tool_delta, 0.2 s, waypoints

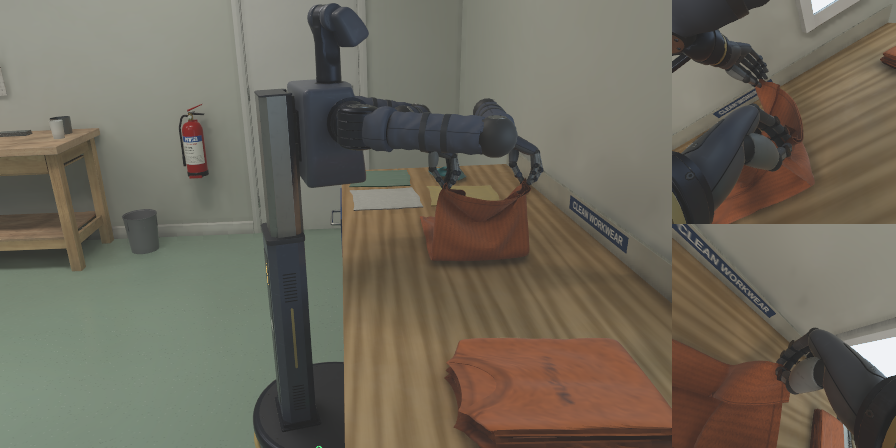R 511 438 1499, 0 97 -23, 100 -2 -9, 0, tips 17 44 121, 20 59 125, 4 59 124, -12 54 122, -28 56 109. L 287 438 1494, 4 97 -24, -100 6 7, 0, tips 16 -44 121, 21 -58 125, 5 -56 124, -12 -53 122, -28 -56 110. Base. Camera 1490, -2 34 94, 100 4 0

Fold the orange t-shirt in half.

R520499476500494497499t500510496i500491496m500496498r500500500l500500500 L480500477500505498500t501490496i499509497m500502499r500500500l500500500 B500500500
